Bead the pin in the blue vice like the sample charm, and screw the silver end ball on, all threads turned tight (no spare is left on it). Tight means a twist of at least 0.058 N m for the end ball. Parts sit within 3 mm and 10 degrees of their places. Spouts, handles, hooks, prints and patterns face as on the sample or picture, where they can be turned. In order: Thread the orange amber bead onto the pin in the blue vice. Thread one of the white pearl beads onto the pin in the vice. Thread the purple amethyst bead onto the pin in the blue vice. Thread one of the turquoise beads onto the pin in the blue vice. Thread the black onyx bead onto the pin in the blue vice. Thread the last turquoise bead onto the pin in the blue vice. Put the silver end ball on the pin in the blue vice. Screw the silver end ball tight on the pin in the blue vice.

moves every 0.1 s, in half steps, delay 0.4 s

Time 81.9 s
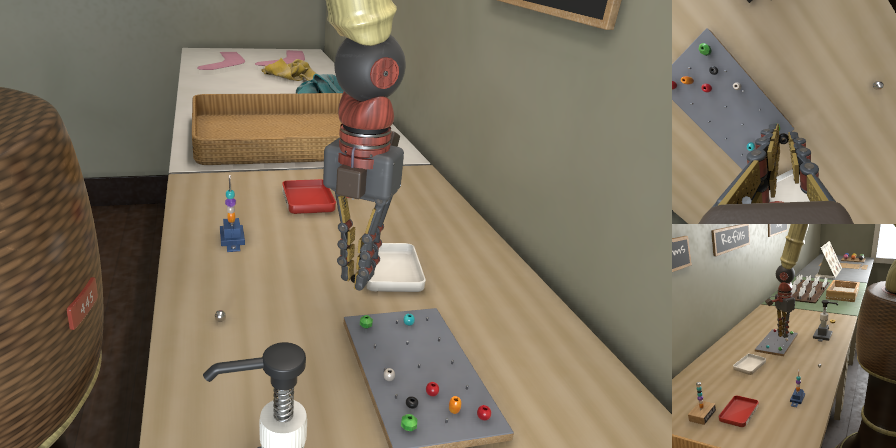C528 R510601415501600499408501538013e472432402

R431470583501468503500
R430470585502468501500
R428470584502468501500
R429470582501468503500
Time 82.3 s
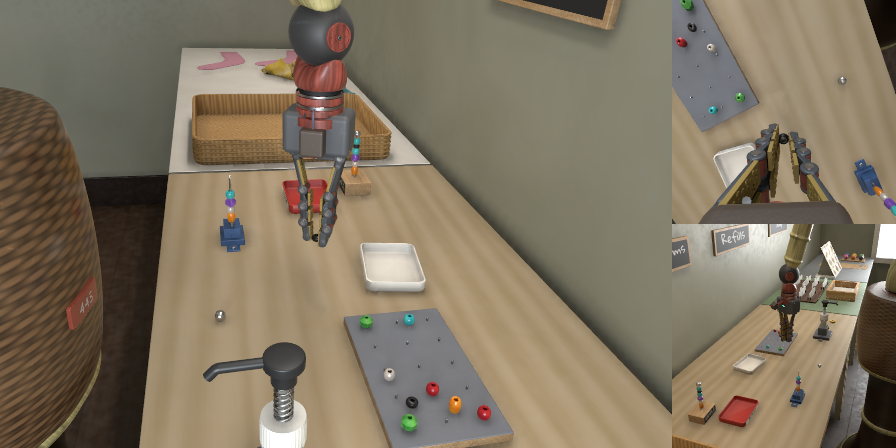C528 R496595433501600499401501515013e461427413

R431472583501468503500
R432474584501466503500
R435480578501466503500
R442486570502468501500
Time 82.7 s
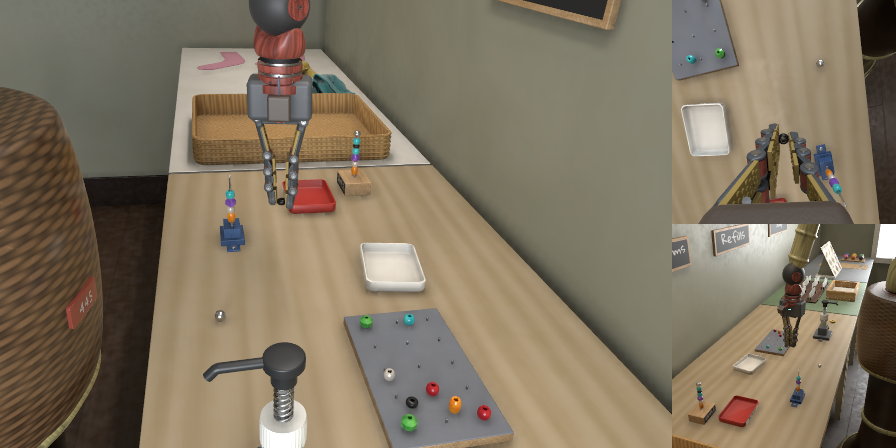C528 R481589451501600499400501491013e449423423

R451492556502468501500
R461492547502468501500
R473494533501474503500
R482496521501480503500
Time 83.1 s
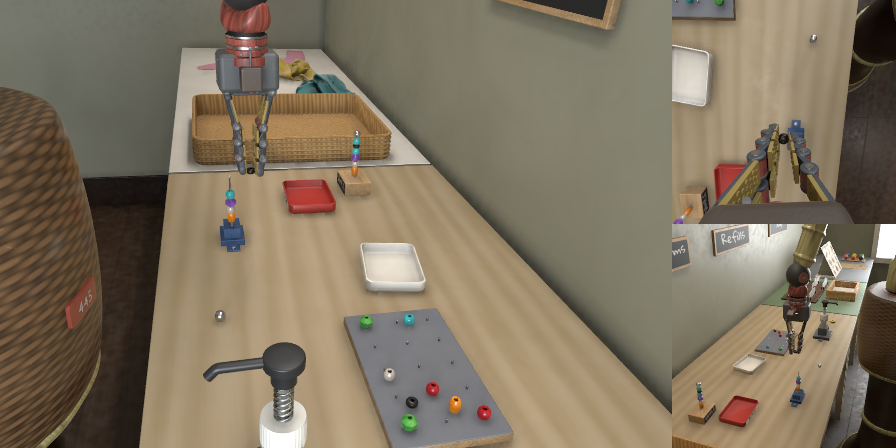C528 R467585467501600499406500467013e438421430

R490500509502488501500
R496502500
R499502497
R499500497
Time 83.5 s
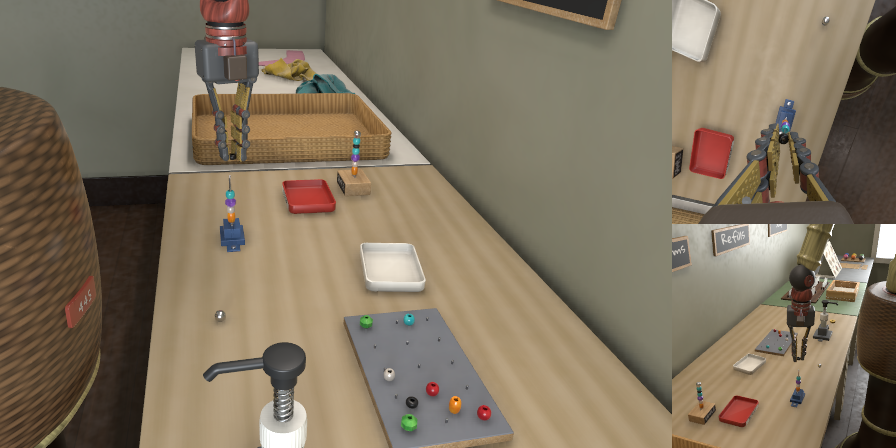C528 R460584477500600499415500447013e434422434

R498498499
hold
hold
hold
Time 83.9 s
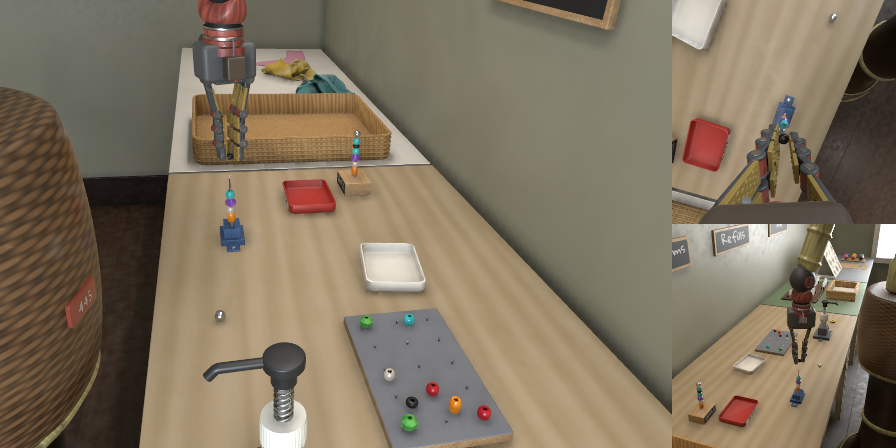C528 R460585477500600500416500445013e435423435

R497510497
R496524499
R496532499
R498528499
R497520497
R497512497
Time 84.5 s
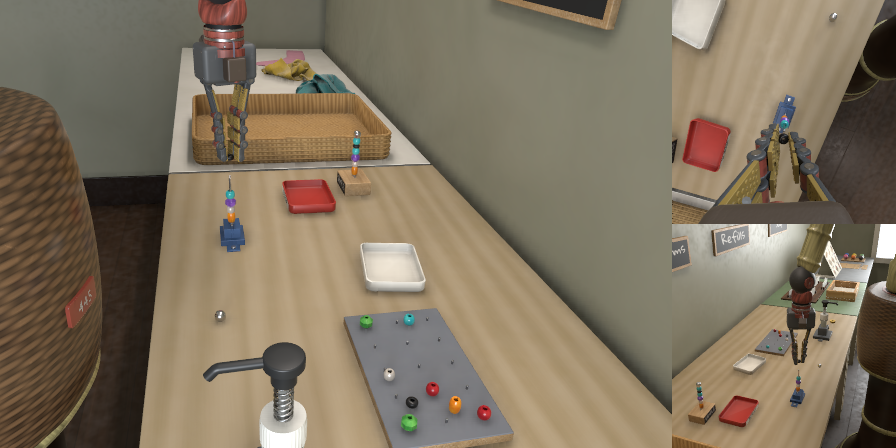C528 R459588477500600500416500445013e435425436

R497510497
R497512497
R498510499
R498510499
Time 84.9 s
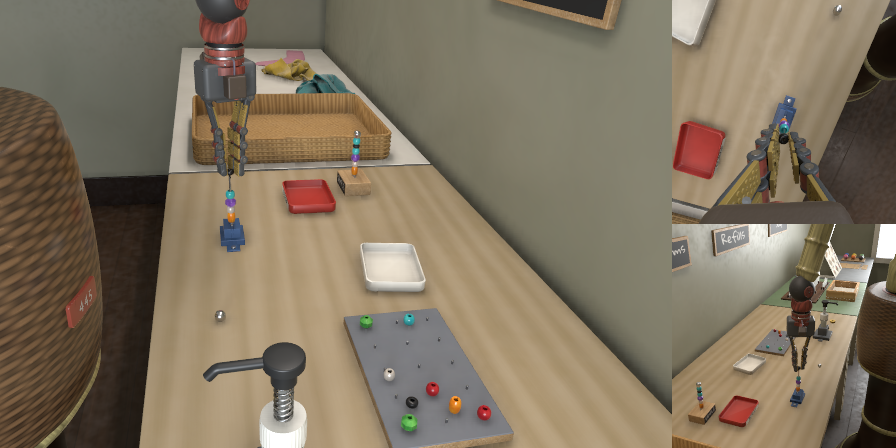C528 R459593478500600500416500445013e437428439

R498514499
R497518497
R497516497
R499510497500500500513
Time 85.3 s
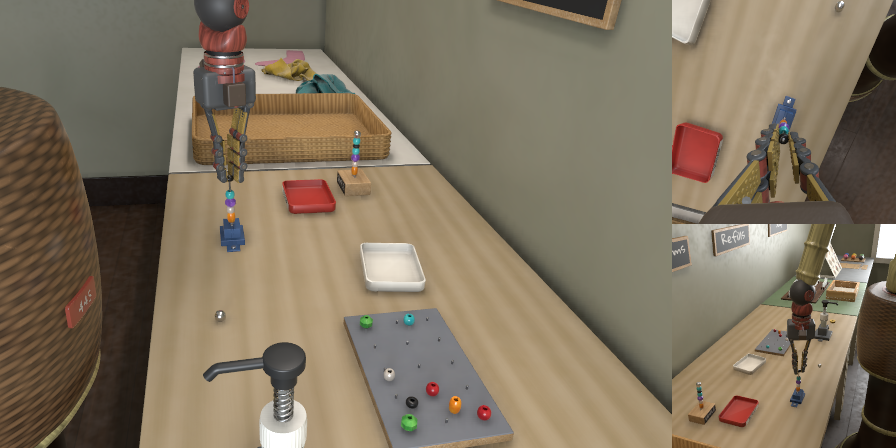C528 R459596478500600500416500445013e437431440

R500504500
R498500499
hold
hold
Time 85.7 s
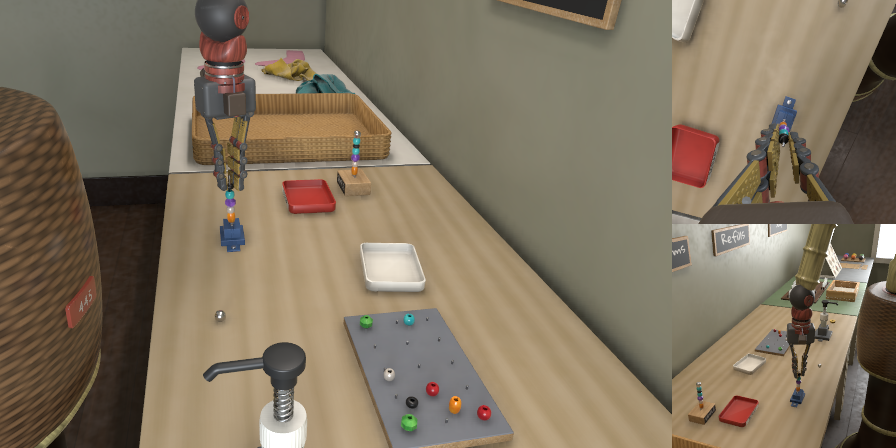C528 R459600477500600500416500445013e438434442

hold
hold
R499496497
hold
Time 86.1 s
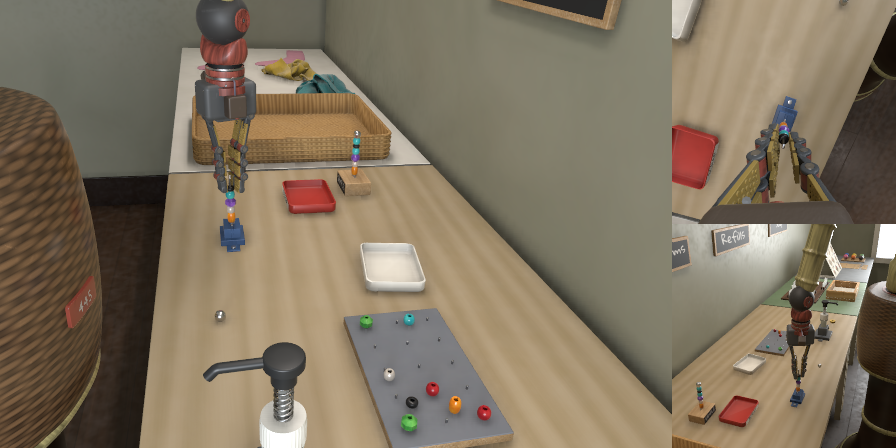C528 R459601478500600500416500445018e439434442

hold
hold
R498484499
R499470497
R499452497501494498500
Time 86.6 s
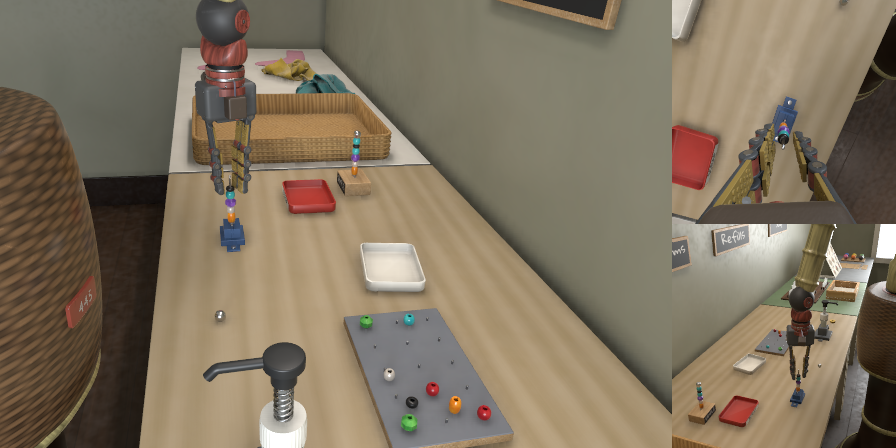C528 R459601478500600500416500445026e439434442

R503442491500488500500
R525448473500484500500
R549464454500482500500
R567486440500480500500
R576504434500478500500
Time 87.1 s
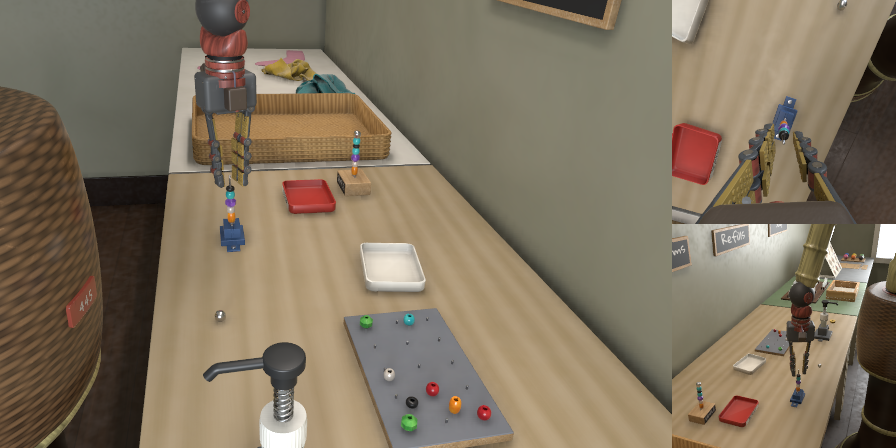C528 R460594477501600500418500443026e437428438

R577516431498478499500
R577520431498478499500
R575522432498478499500
R575522432499478497500
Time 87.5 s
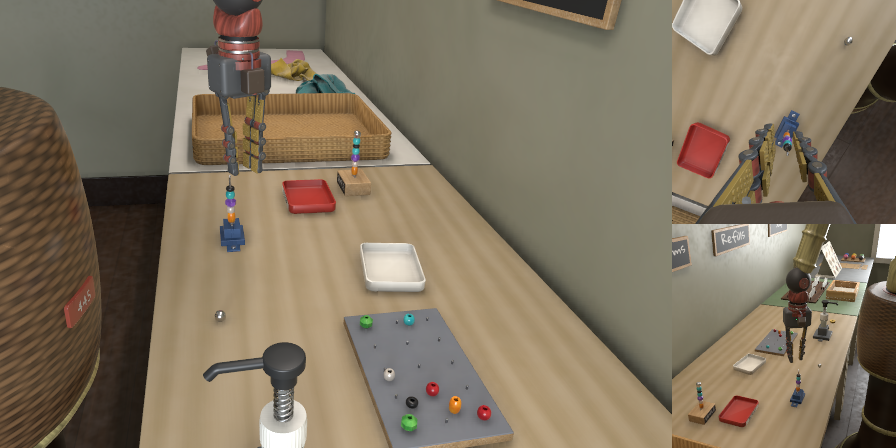C528 R471589468500600501427501432026e444425429

R576522432499478497500
R576522432499478497500
R577524431499480497500
R578522433501478498500
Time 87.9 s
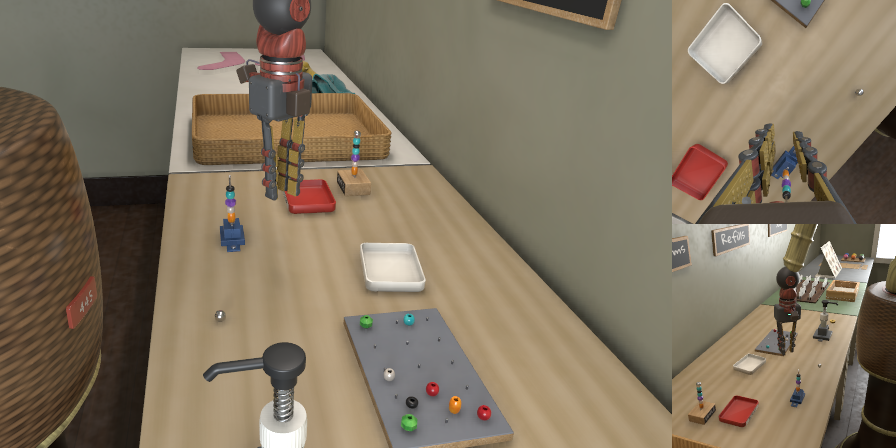C528 R487594454499600500438499421026e457429422

R576522432501478498500
R577522431499478497500
R575522432499480497500
R574522434498478499500
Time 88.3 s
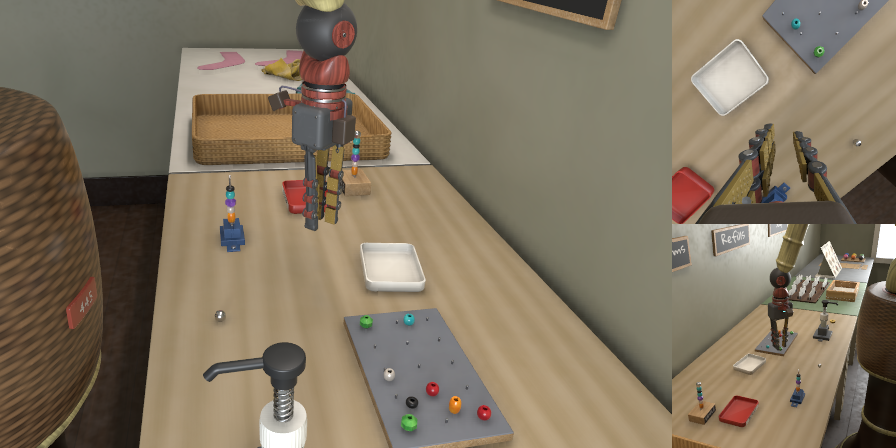C528 R504599439499600500451500413026e469435414

R571524437498478499500
R563528445499478497500
R547532455499480497500
R533532470499480497500
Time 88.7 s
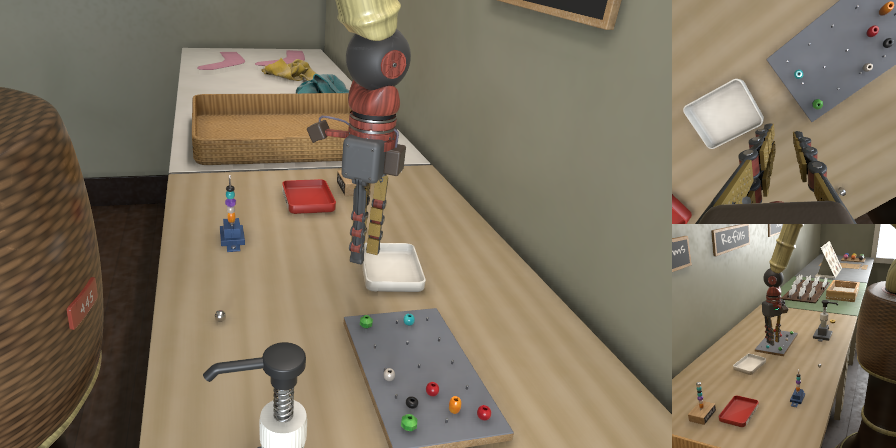C528 R521604425499600501466500406026e479442404

R517526483499482497500
R505520491501486498500
R499510497501492498500
hold
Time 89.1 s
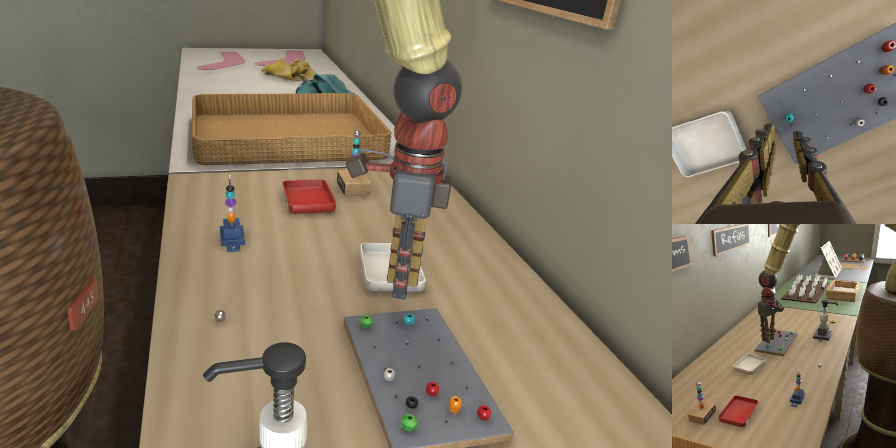C528 R533611415499600500481500402026e486450398

hold
R499496497
hold
R501502498
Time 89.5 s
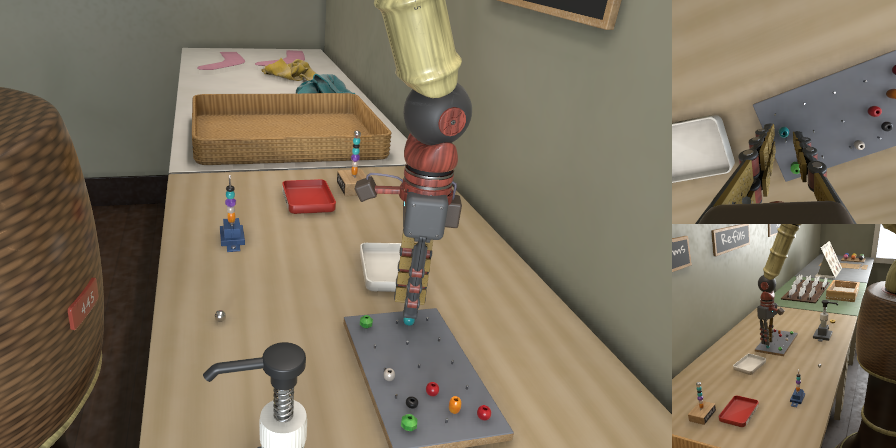C528 R535616413500600500490500401026e488453398

R501508496
R500516496
R499520497
R498518499
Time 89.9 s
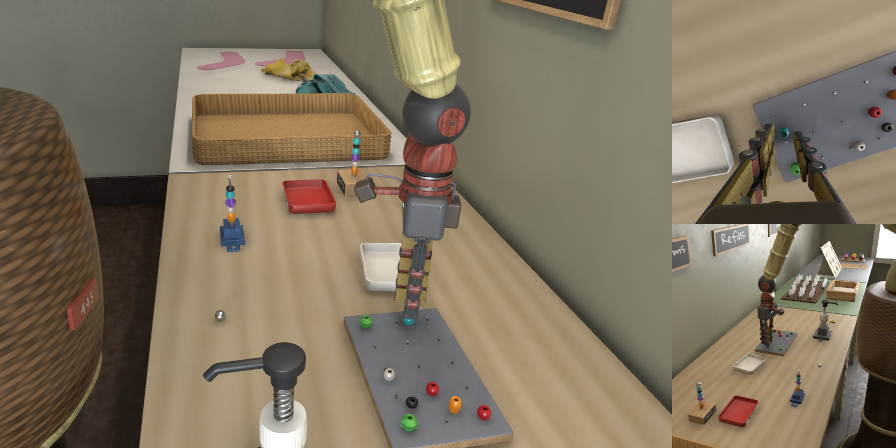C528 R535616413500600500490500401026e488453398

R498510499
R498502499
hold
R499498497500500500474
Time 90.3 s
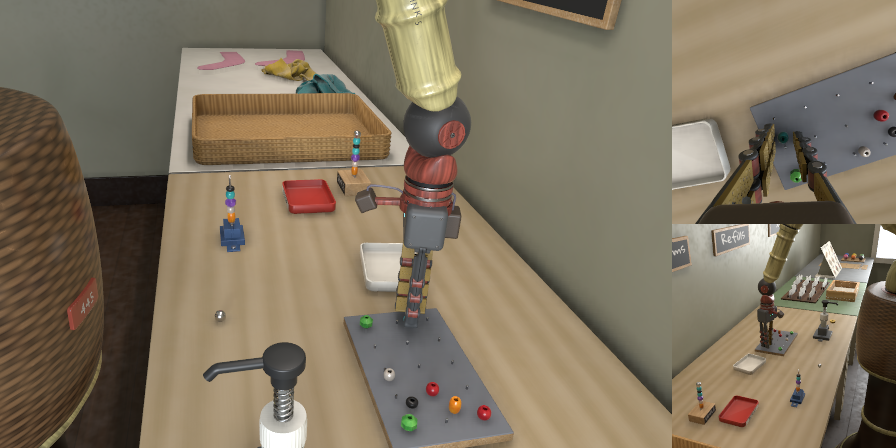C528 R535620413500600500490500401026e489457398

hold
hold
hold
hold
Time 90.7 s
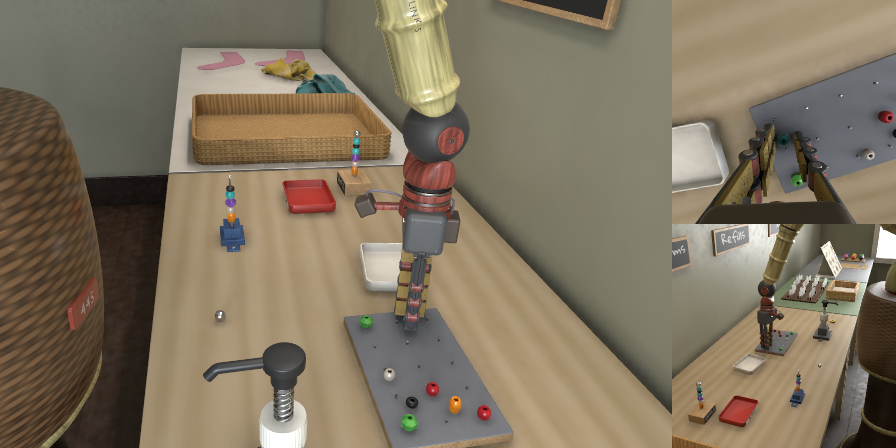C528 R535621413500600500490500401026e490457399

hold
hold
hold
hold
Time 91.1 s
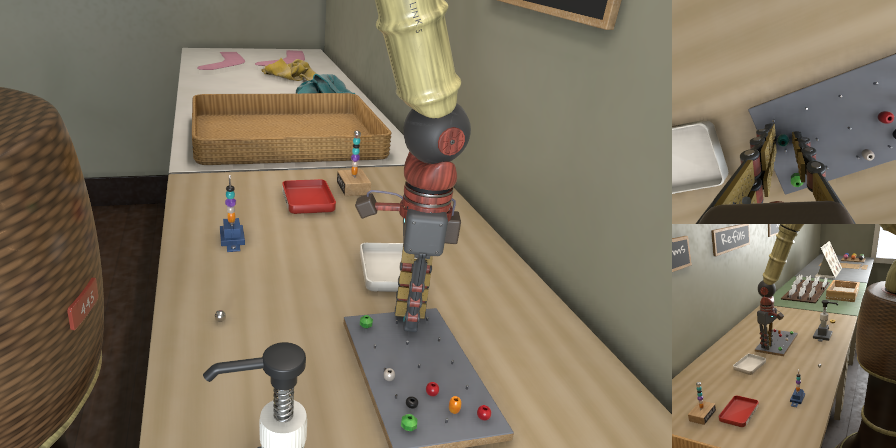C528 R536621413500600500490500401017e490458398

hold
R496488499
R496476499
R496460499500496500500
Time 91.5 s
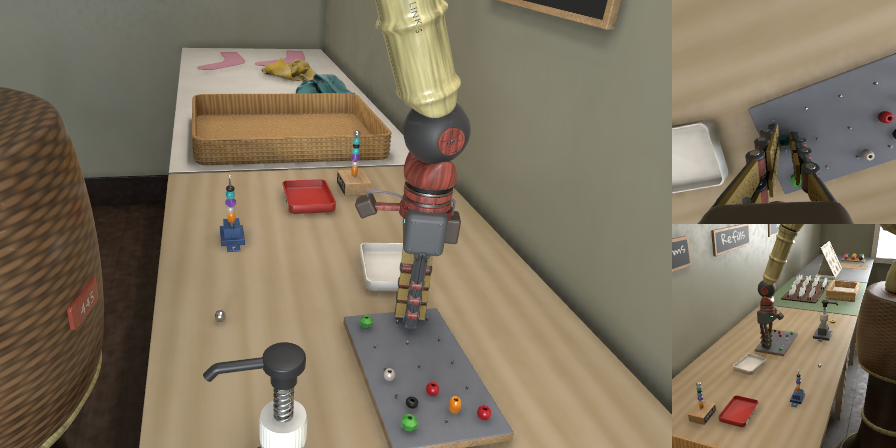C528 R535621413500600500490500401015e490458398

R493450502500490500500
R479444516500486500500
R461442530500484500500
R442450547500484500500
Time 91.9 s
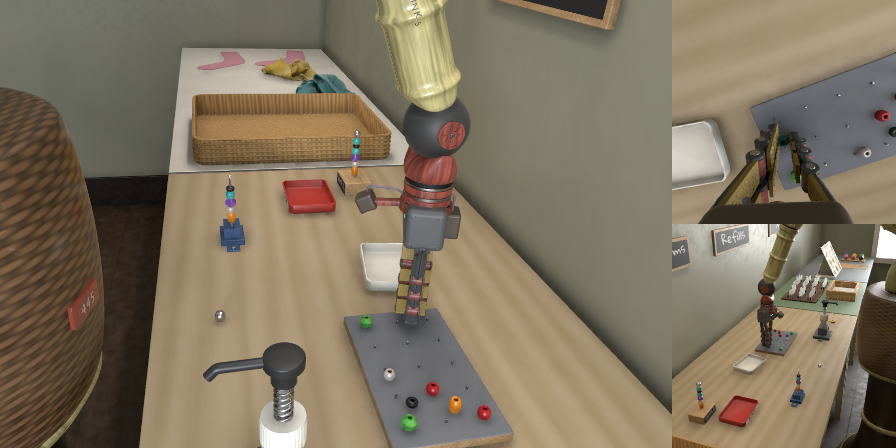C528 R535616413500600500492500400015e488454398

R427460558499482502500
R421466564499482502500
R422466567502482501500
R420466566502484501500
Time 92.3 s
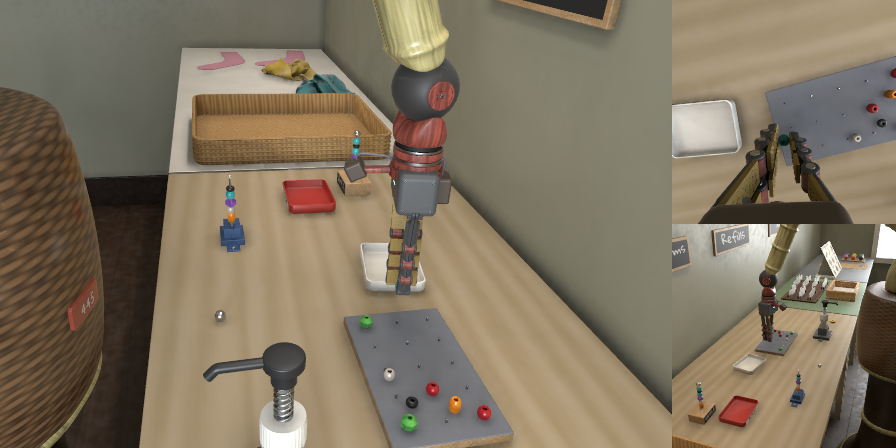C528 R528606419501600500502500400015e481443402

R419468564501484503500
R421466564501482503500
R420466566501482503500
R419466568500482500500
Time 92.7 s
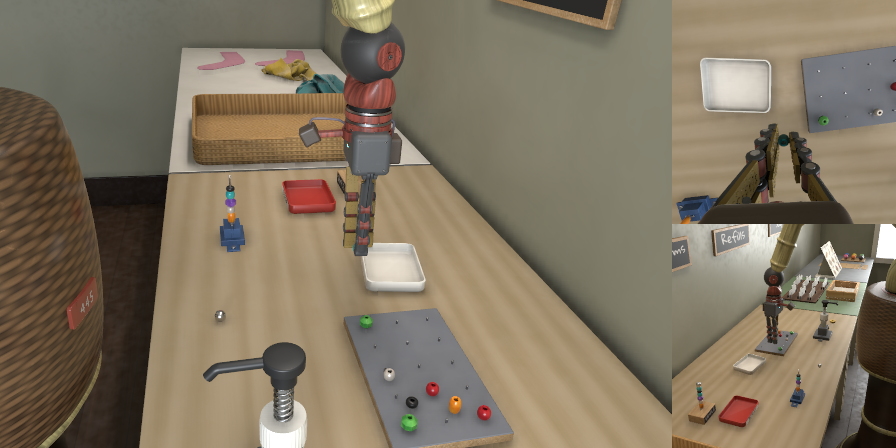C528 R512600434501600500515500401015e471435411

R420466566500484500500
R420466566502484501500
R420466566501482503500
R420468566501482503500
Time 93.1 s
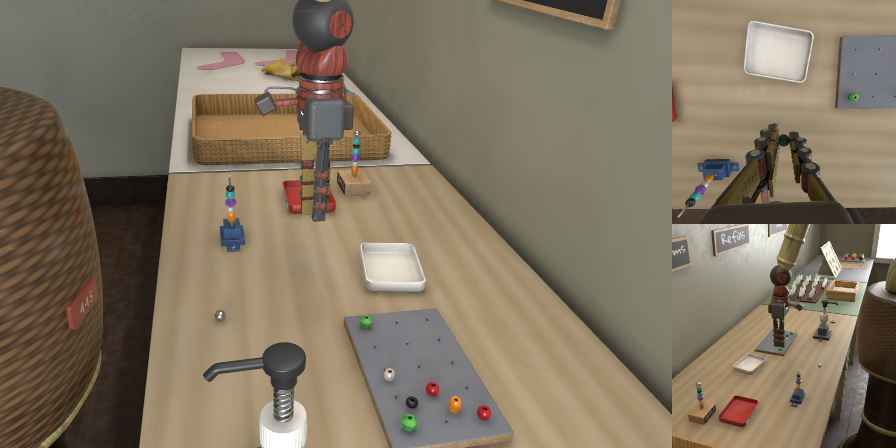C528 R495593448501600499528499404015e459429419

R422472567501482503500
R426480560501484503500
R435484555501484503500
R447490544502482501500
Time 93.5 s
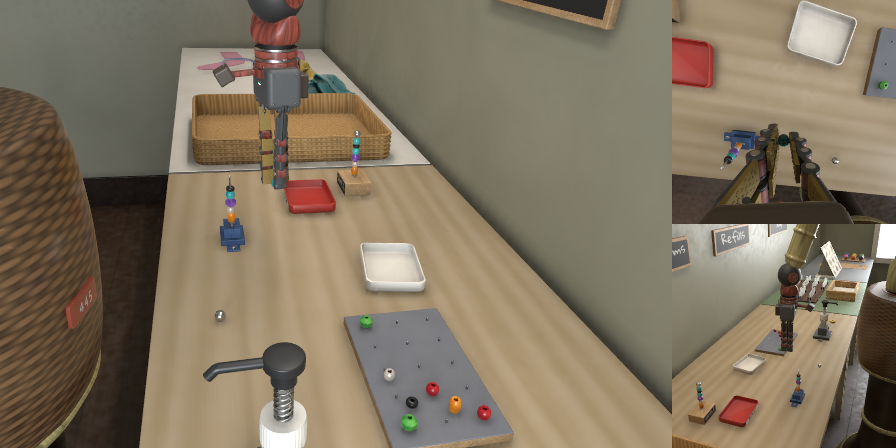C528 R476586464501600499541499409015e446424426

R457494535502482501500
R468496524502486501500
R479496516502490501500
R489498507500494500500
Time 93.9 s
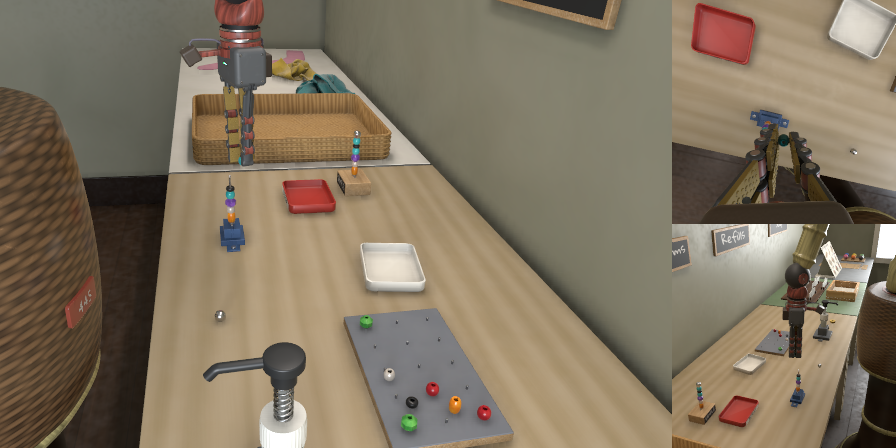C528 R465584474501600499551499414015e437422431

R496502500
R498502499
R498500499
hold
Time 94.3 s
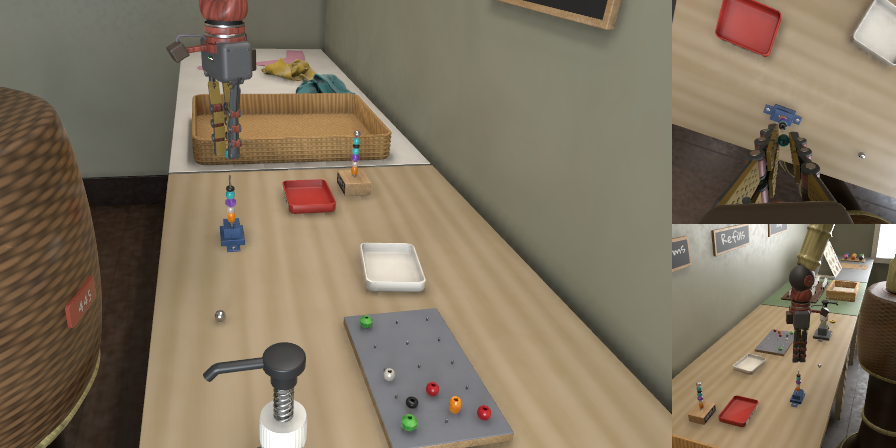C528 R460584478500600500558499418015e434422434

hold
hold
R499510497
R499524497
R499530497
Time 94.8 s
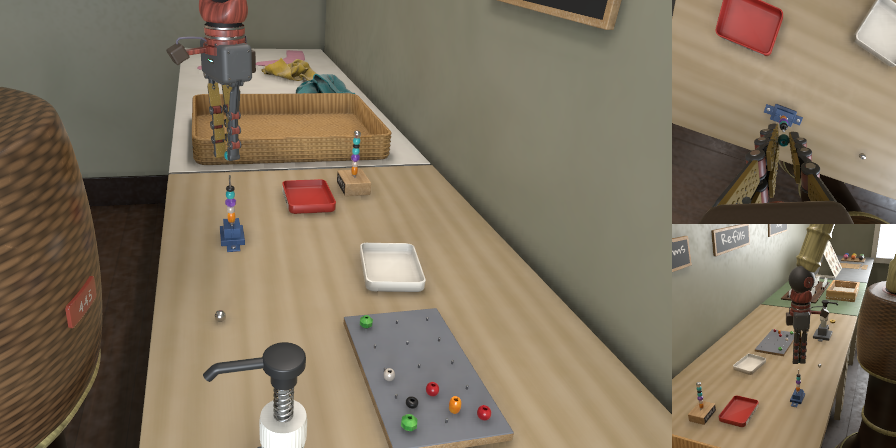C528 R460585478500600500558499418015e434423434

R498526499
R497520497
R497514497
R499510497
R499510497
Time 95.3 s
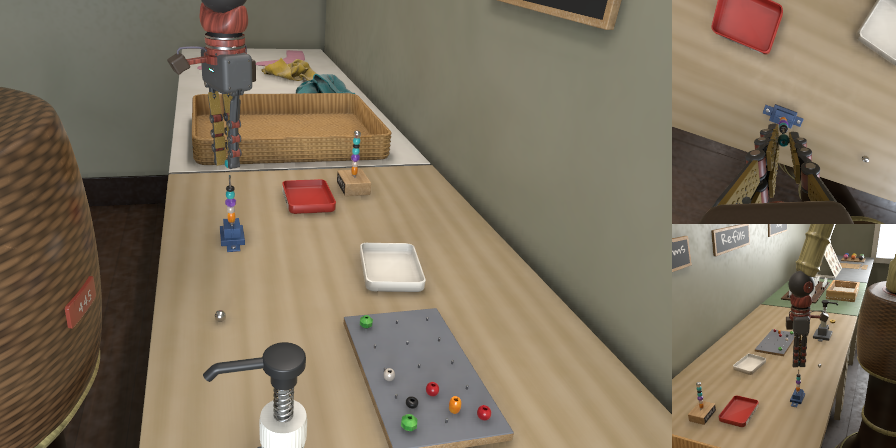C528 R460590478500600499558499418015e436427437

R499512497
R498512499
R496512499
R497510497502500501512
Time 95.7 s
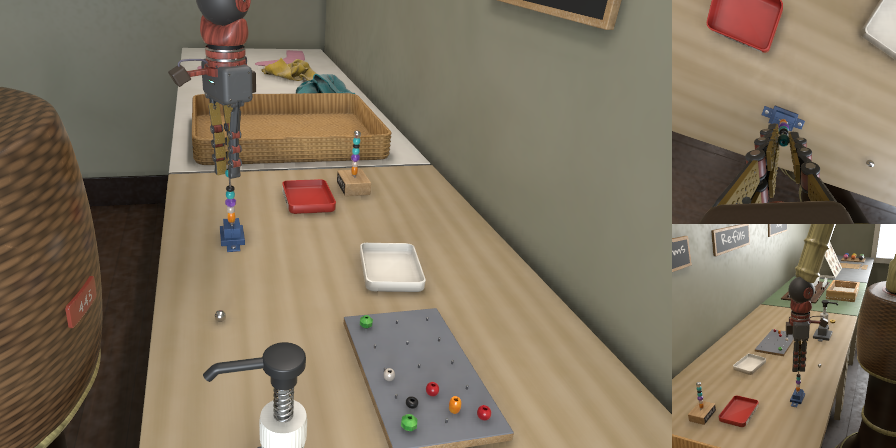C528 R460594478500600500558499418015e437430439

R497506497
hold
hold
hold
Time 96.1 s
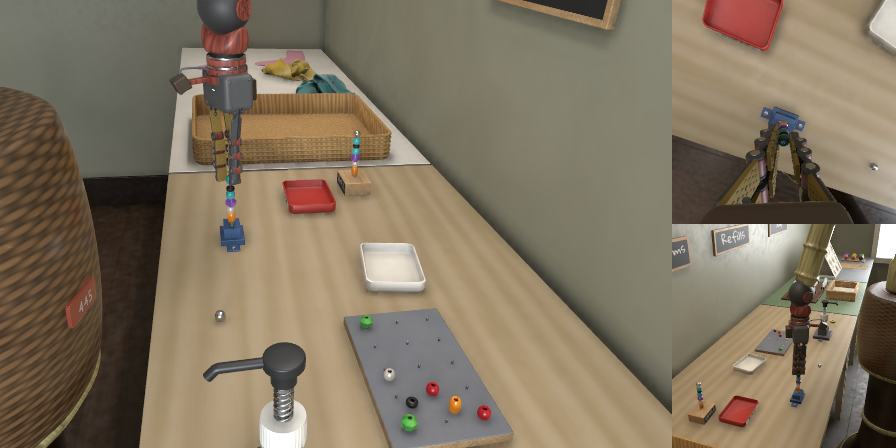C528 R460597478500600499558499418015e438432440

hold
hold
hold
R499484497
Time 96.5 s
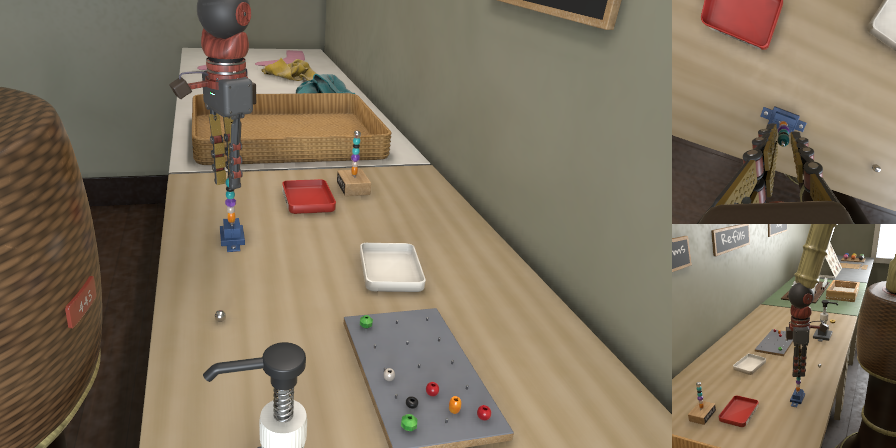C528 R460598478500600500558500418026e438433440

R499470497500498500500
R498454493500490500500
R499450480500482500500
R501460451500474500500
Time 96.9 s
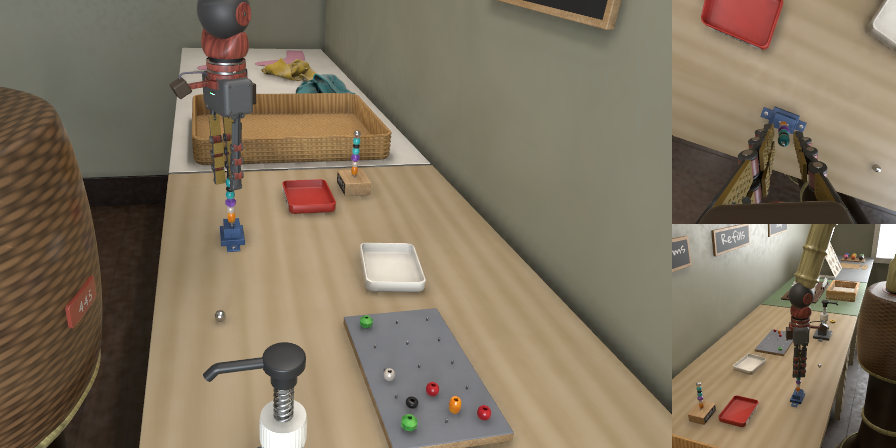C528 R460597478500600500558500418027e438432440

R503480422498468499500
R505504406498464499500
R507522402500464500500
R507536402500464500500
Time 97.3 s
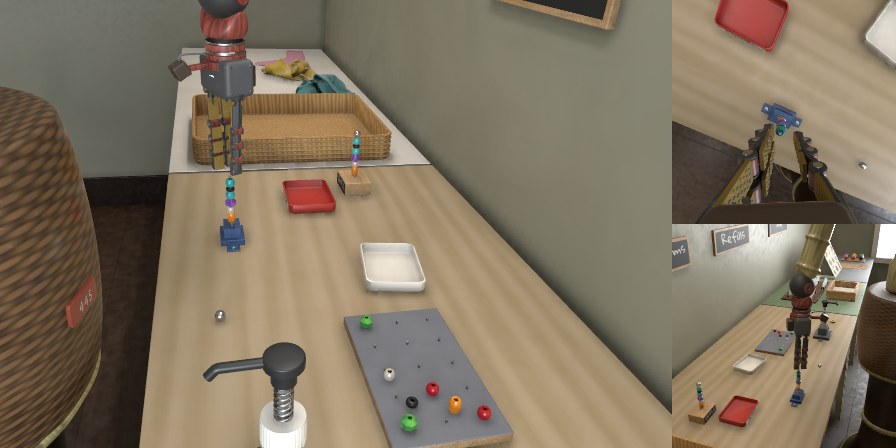C528 R460589473500600501567500426027e436424433

R506540404498464499500
R505542406498464499500
R505542408499464497500
R502540413501468498500
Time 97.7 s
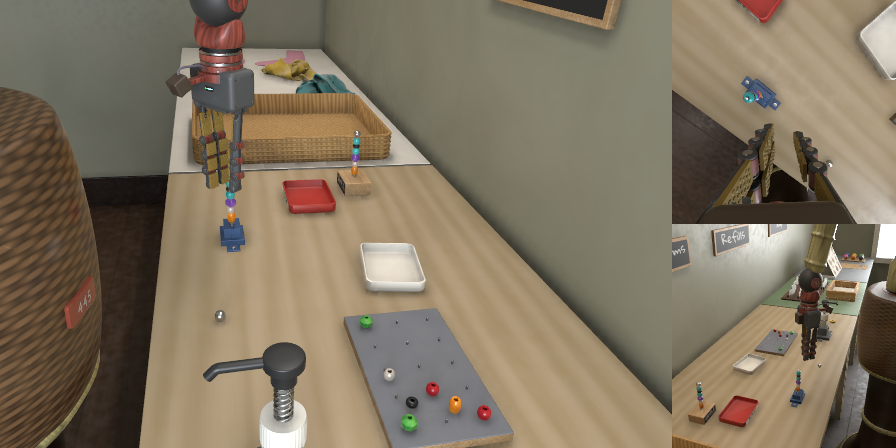C528 R462593453500600501584501446027e441424426

R502536420500470500500
R505536425500468500500
R506540427500466500500
R502544437500464500500
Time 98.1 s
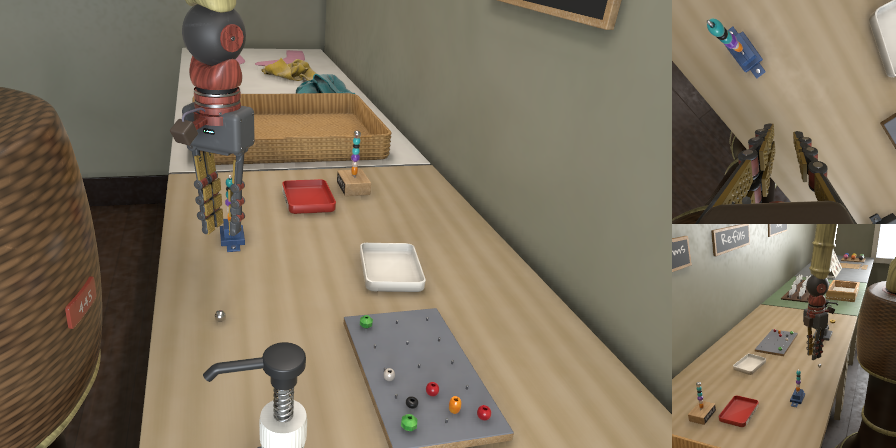C528 R463602434500600500595500469027e451429422

R502540454499464497500
R500534470499468497500
R500524487499474497500
R501514496498482499500
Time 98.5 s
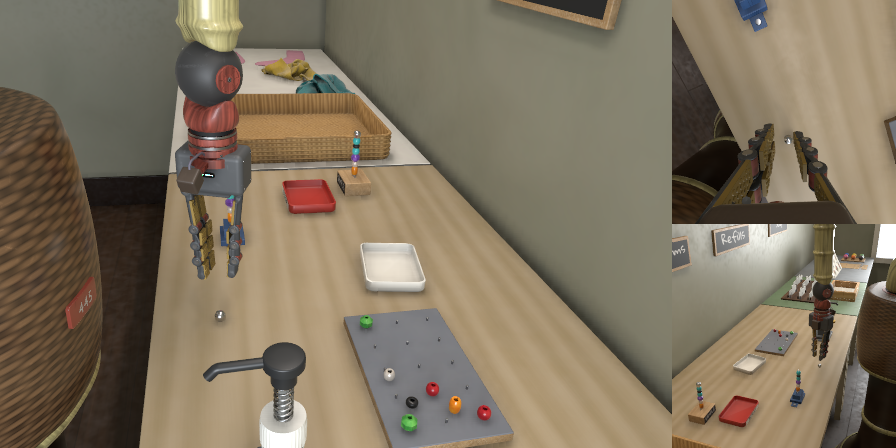C528 R464612419499600501600501493027e460438415

hold
R499498497500498500500
Re559498543
hold
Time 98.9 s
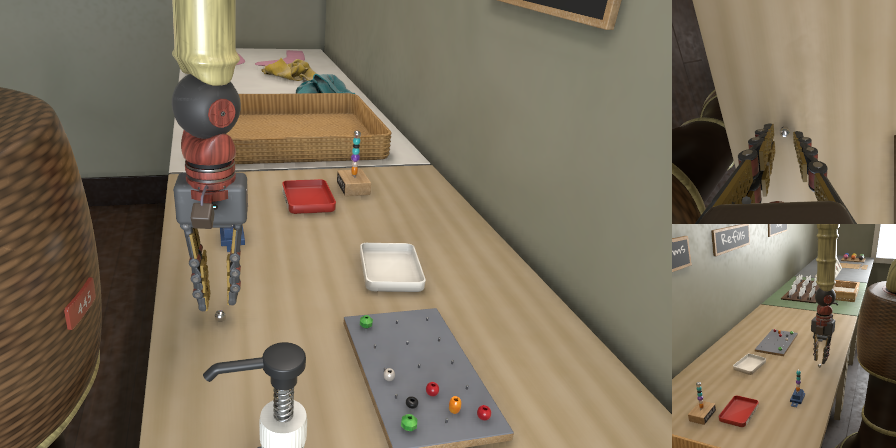C528 R465618415500600500599500513027e457444410

R498500499
R498508499
R499516497
R499524497e521528512
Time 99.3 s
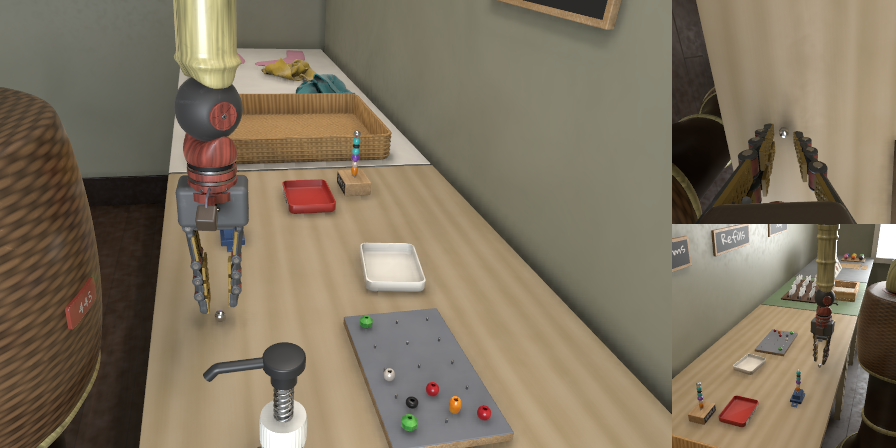C528 R465618415500600500599500513027e457444410

R497524497
R499516497
R498508499
hold
